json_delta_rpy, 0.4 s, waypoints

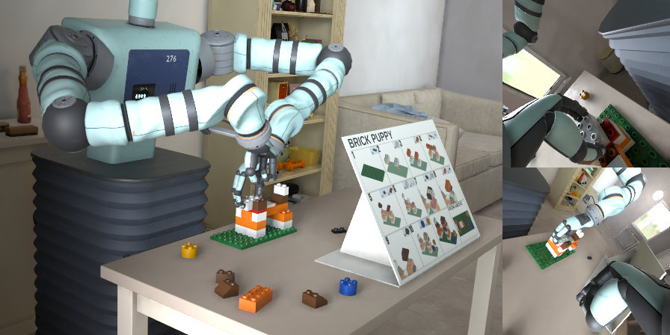R 501 -95 163, 1 -1 -100, -11 99 -1, 0, tips 18 37 67, 14 40 105, 5 37 62. L 357 49 86, 1 1 -100, 3 100 1, 42, tips 12 -12 104, 18 -66 105, 3 -66 105. Base. Camera 1219 -1027 467, -61 76 -22, 77 63 5

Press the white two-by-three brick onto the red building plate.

{"right": {"position": {"x": 0.9, "y": 0.0, "z": -0.1}, "thumb": {"thumb_x": 0.0, "thumb_y": 0.1, "thumb_z": 0.0}, "index": {"index_x": -0.1, "index_y": -0.2, "index_z": 0.1}, "middle": {"middle_x": 0.0, "middle_y": 0.0, "middle_z": -0.1}}, "left": {"position": {"x": 0.1, "y": 1.0, "z": -15.5}, "rotation": {"roll": 0.1, "pitch": 0.2, "yaw": 0.1}, "grip": 0.33, "thumb": {"thumb_x": 3.5, "thumb_y": -35.4, "thumb_z": -10.7}, "index": {"index_x": -0.6, "index_y": 22.3, "index_z": -5.4}, "middle": {"middle_x": -0.2, "middle_y": 11.7, "middle_z": -2.6}}, "base": {"forward": 0.3, "left": 0.0, "turn_left": -0.1}}
